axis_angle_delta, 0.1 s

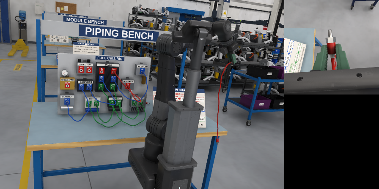R 137 -458 567, 5 -58 -82, -100 -9 0, 15. Base. Camera -1025 574 753, 88 -36 -30, -35 -93 11

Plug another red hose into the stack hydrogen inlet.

position: -0.1 -0.2 0.0; rotation: 1.00 -0.09 -0.01 0.1; gripper: 0.0
base: 0.0 0.0 0.0
